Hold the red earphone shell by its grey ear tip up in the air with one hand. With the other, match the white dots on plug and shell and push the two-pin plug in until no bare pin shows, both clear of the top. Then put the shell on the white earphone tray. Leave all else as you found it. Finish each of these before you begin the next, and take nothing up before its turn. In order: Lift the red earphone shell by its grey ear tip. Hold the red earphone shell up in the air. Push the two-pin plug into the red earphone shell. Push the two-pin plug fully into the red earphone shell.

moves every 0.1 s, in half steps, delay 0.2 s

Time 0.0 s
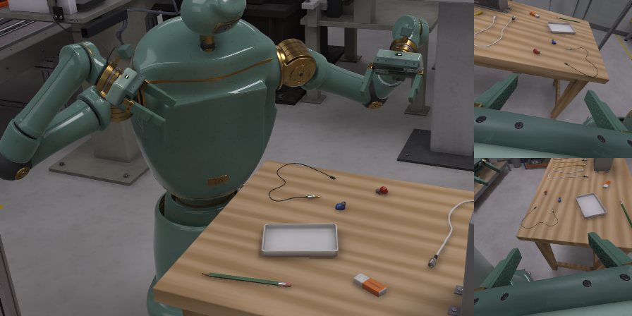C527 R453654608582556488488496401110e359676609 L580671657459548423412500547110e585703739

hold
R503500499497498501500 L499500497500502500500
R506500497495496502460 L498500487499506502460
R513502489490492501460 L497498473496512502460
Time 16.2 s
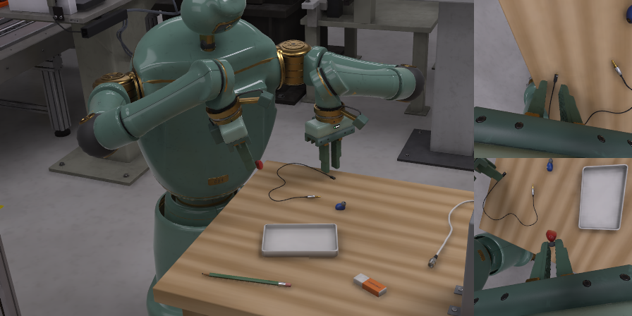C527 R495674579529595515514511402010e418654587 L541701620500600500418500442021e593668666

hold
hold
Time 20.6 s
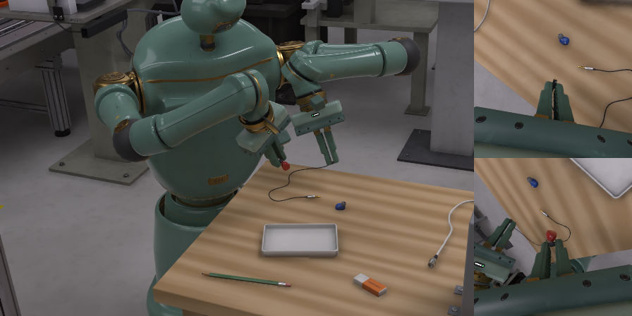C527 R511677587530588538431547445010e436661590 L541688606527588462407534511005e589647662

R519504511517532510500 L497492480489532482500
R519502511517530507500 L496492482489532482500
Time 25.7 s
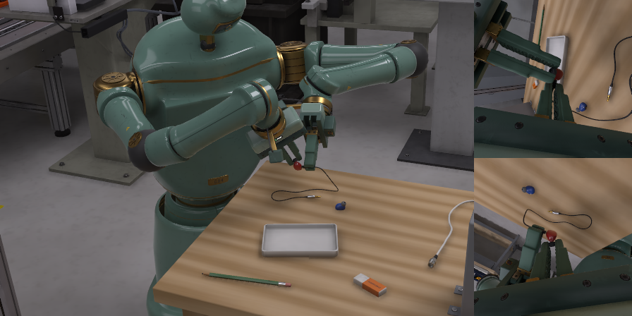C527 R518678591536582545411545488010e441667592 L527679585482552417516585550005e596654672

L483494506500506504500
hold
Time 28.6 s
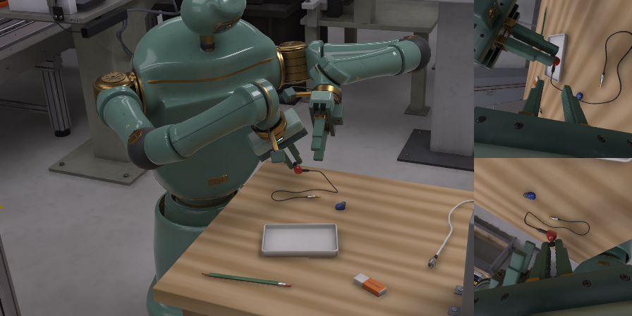C527 R518681586534587536413543477010e441664592 L535673595479551417515586549030e601654687

R492514457468484500500 L519488515
R492514457468484500500 L509494508
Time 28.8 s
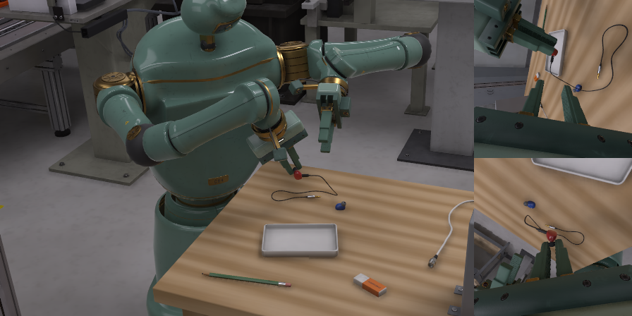C527 R517682581531591528414540467010e440662592 L538671598478551417515586549030e602654692

R491514456468484500500
R492514454468484500500
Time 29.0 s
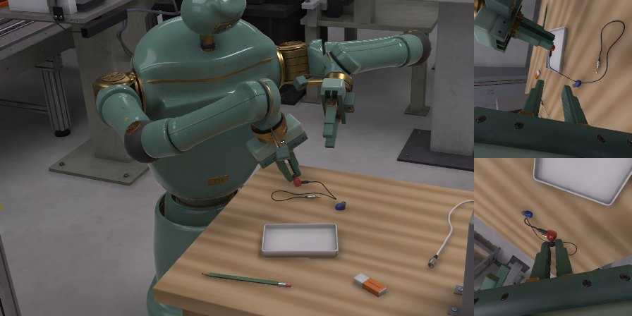C527 R517684577530593521416536460010e439661591 L540670598478551417515586549030e603654694

R493514455468484500500
R493514455468484500500e490508497
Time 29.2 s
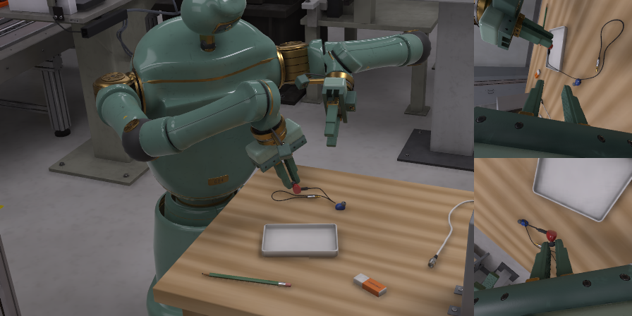C527 R516685572529595512419531451010e438660591 L540670599478551417515586549030e603654694

R493514455468484500500
R492514457468484500500
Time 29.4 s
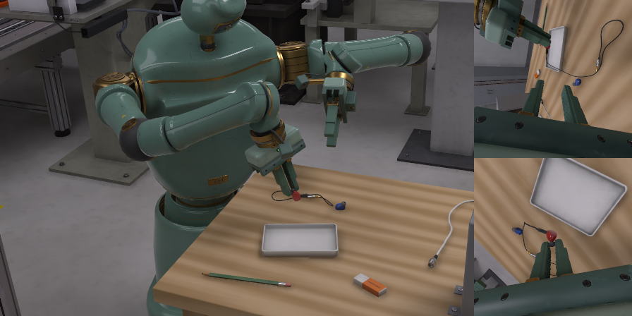C527 R515687566528596500423522441010e437660591 L540670599478551417515586549030e603654694

R493514459469484501500e481498494
R495520468475488500500e481502494
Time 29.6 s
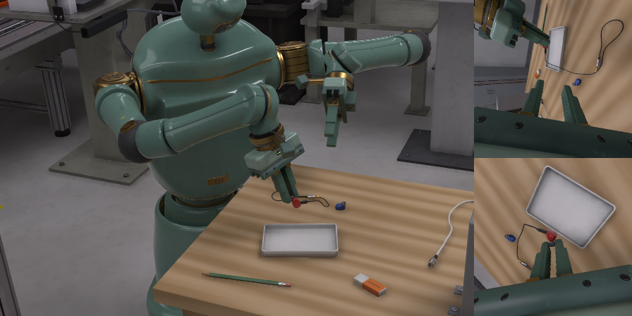C527 R514689563528596493426516435010e436662590 L540670598478552417515586549030e603654694

R496526475482490499500e484514496
R497532485488494500500
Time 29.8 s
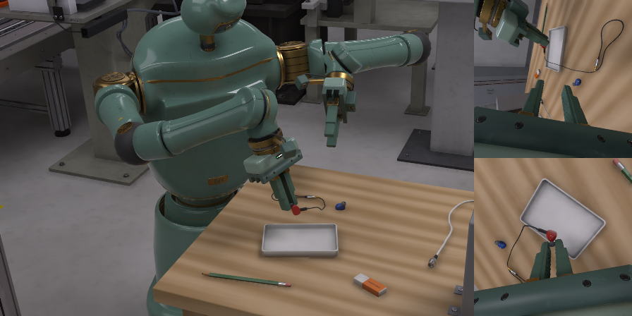C527 R514691558528595484429509430010e434661590 L540670598478552417515586549030e602654694

R498530492
R498524499
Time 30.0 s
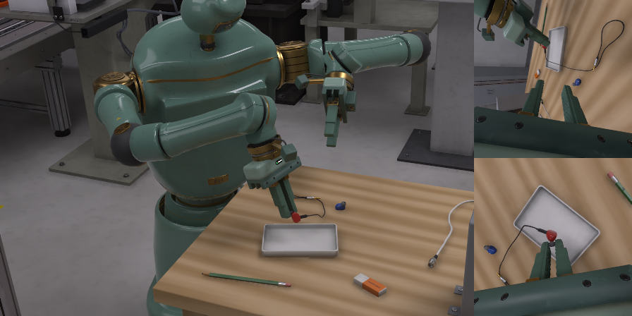C527 R513694556529594480432505427010e432664589 L540670598478552417515586549030e602654694

R499514502
R499506502
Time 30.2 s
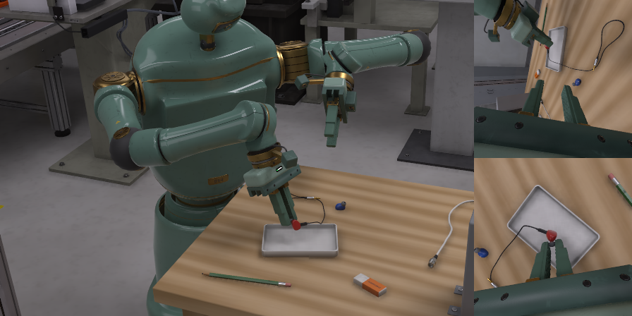C527 R513698555528593478432504427010e432666589 L540670598478552417515586549030e602654694

hold
hold
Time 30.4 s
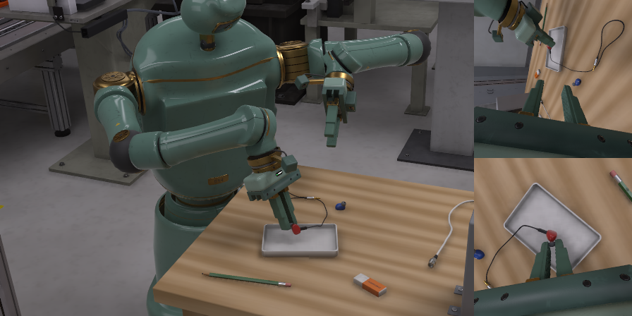C527 R513699555528593478432504427010e432666589 L540670598478552417515586549030e602654694

hold
R499502502
R499504502
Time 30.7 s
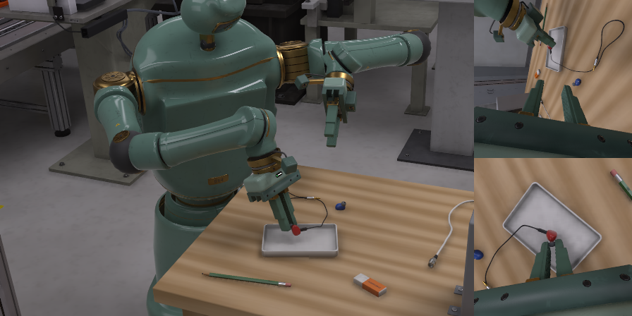C527 R513699555528593478432504427010e432666589 L540670598478552417515586549030e602654694

R500504500
R500504500
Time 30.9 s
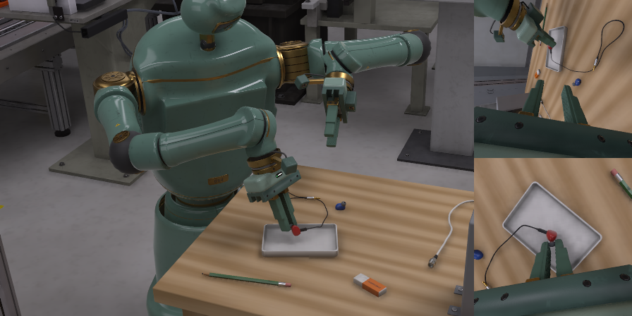C527 R513700555528593478432504427010e432667589 L540670598478552417515586549030e602654694

R501504503
R499504502
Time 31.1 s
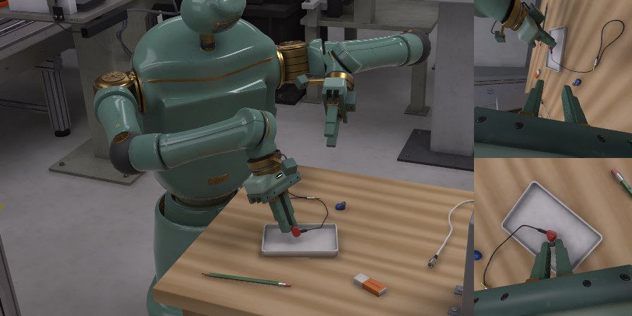C527 R513700555528593478432504427010e432667589 L540670598478552417515586549030e602654694

R499504502
R499506502
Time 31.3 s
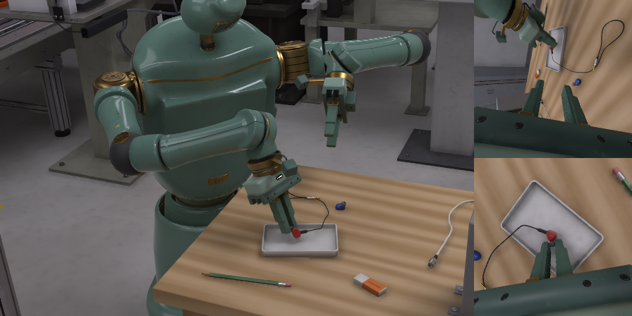C527 R513701556528593478432504427010e432667589 L540670598478552417515586549030e602654694

R499506502
R499504502
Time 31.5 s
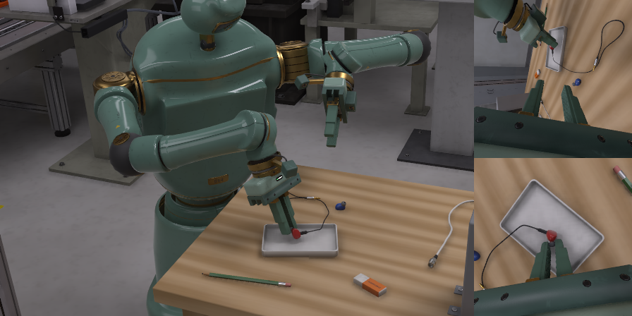C527 R513701556528593478432504427010e432668589 L540670598478552417515586549030e602654694

R500504500
R500504500
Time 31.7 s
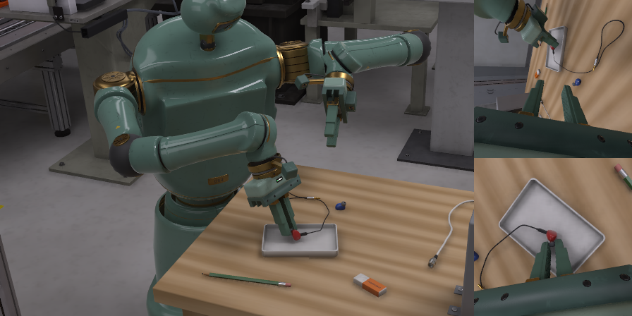C527 R513702556528593478432504427010e431668589 L540670598478552417515586549030e602654694

R499504502
R499504502
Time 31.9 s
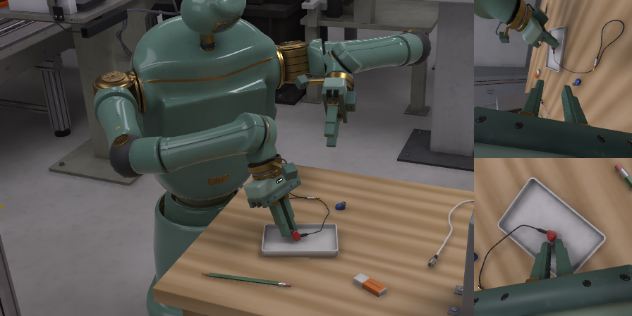C527 R513703555528593478432504427010e431669589 L540670598478552417515586549030e602654694

hold
R499498502
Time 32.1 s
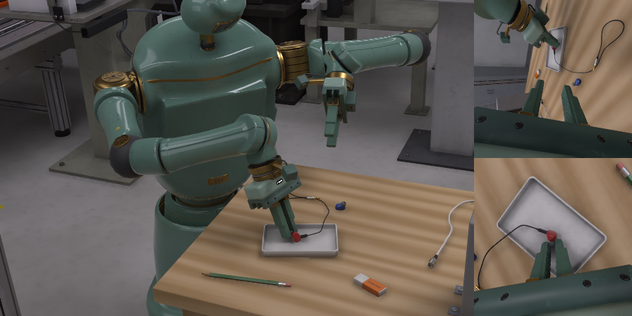C527 R513703556529593478432504427010e431669589 L540670599478552417515586549030e602654694

hold
hold
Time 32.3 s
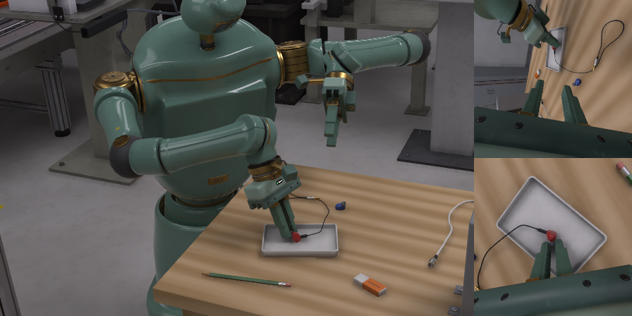C527 R513703556528593478432504427010e431669589 L540670598478552417515586549030e602654694

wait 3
R500498500500500500510
hold
hold
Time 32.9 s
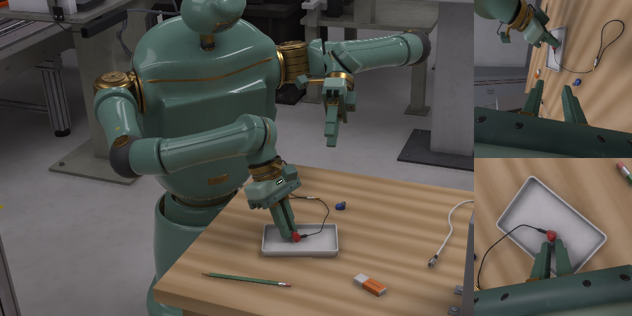C527 R513703556528593478432504427010e431669589 L540670598478552417515586549030e602654694

hold
hold
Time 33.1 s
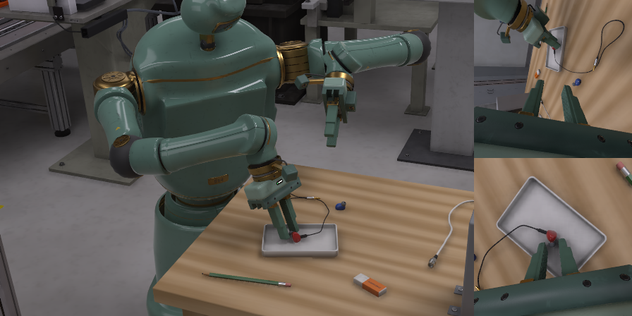C527 R513703556528593478432504427020e431669589 L540670598478552417515586549030e602654694

hold
R499496502
R496490502e495486497
R494478503e490474497
R491466504500500500510
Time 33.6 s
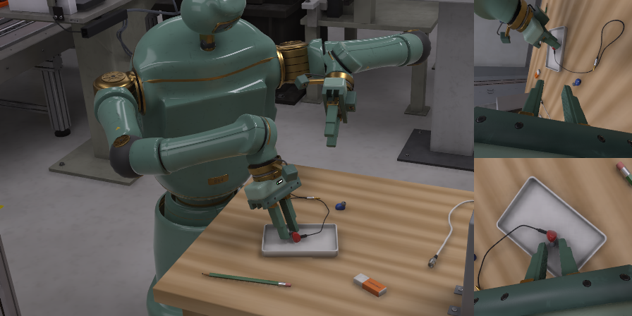C527 R513703556528593479432504427020e431668589 L540670598478552417515586549030e602654694

R485448506
R480436507
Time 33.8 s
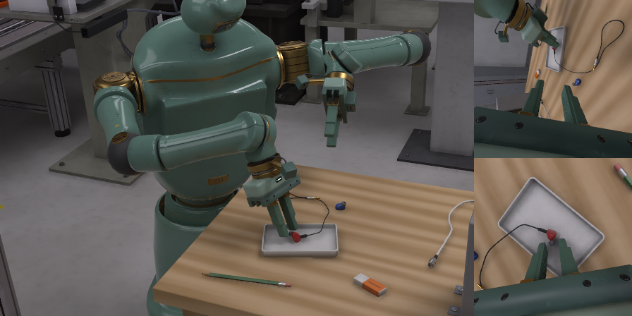C527 R512700556528593478432504427020e430664589 L540670598478552417515586549030e602654694

R476428505
R477430503
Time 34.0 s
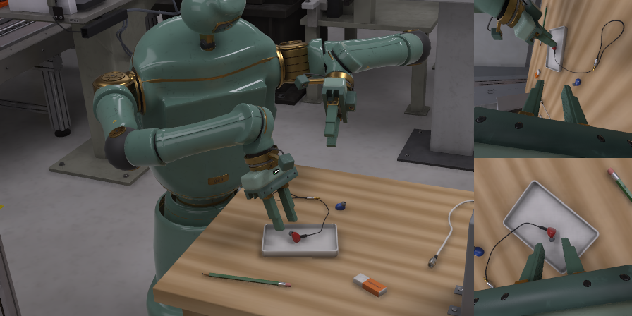C527 R510692557528593478432504427030e428660589 L540670598478552417515586549030e602654694

R483444502
R489466503
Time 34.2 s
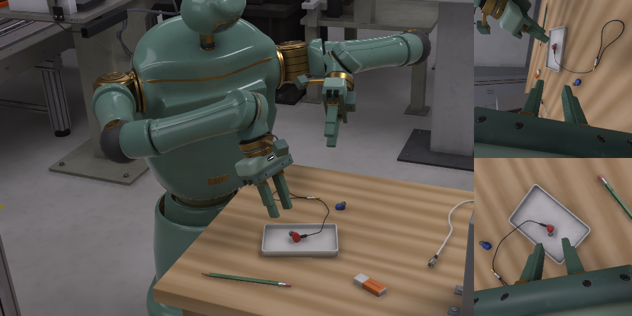C527 R508686557528593478432504427030e427656589 L540670598478552417515586549030e602654694

R495484502
hold
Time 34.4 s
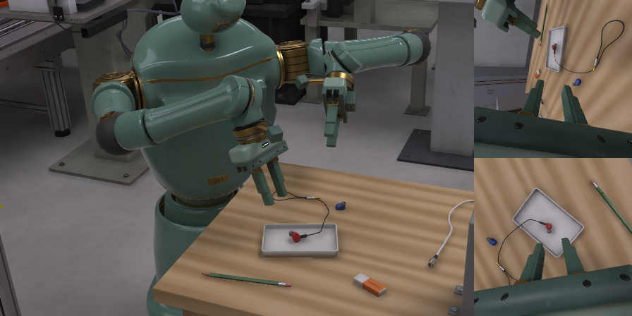C527 R507681557528593478432504427030e426653589 L540670598478552417515586549030e602654694

hold
hold
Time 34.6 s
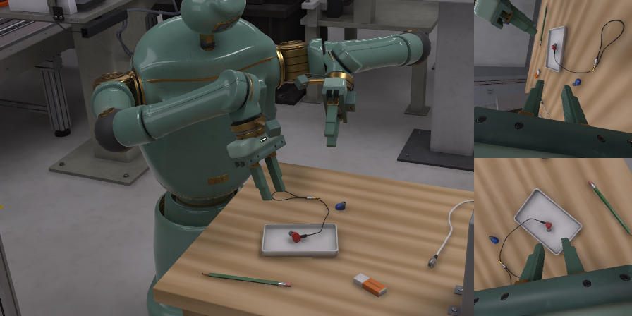C527 R506680557528593479432504427030e426653589 L540670598478552417515586549030e602654694

hold
hold
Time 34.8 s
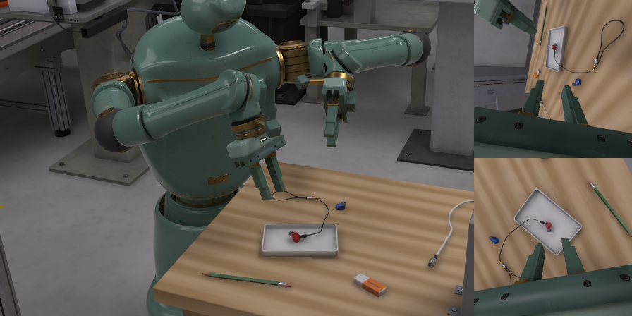C527 R506680557528594479432504427030e426653589 L540670598478552417515586549030e602654694

hold
hold
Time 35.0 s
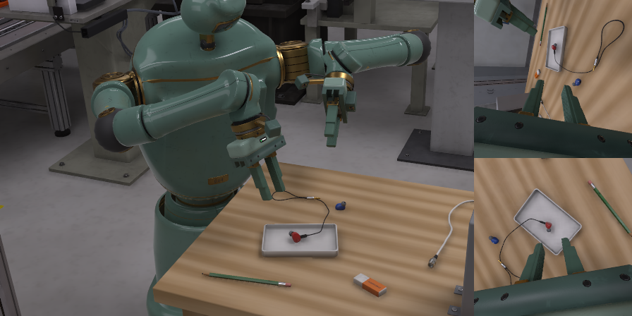C527 R506680557528594479432504427030e426653589 L540670598478552417515586549030e602654694

hold
hold
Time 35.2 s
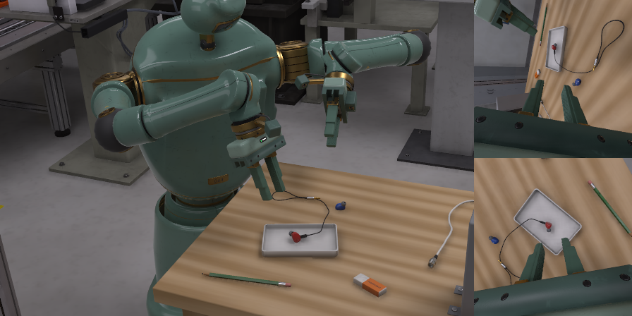C527 R506680557528594479432504427030e426653589 L540670598478552417515586549030e602654694

hold
hold
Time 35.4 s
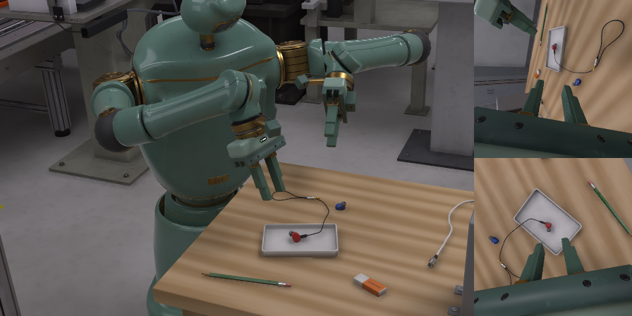C527 R506680557528594479432504427030e426653589 L540670598478552417515586549030e602654694

done
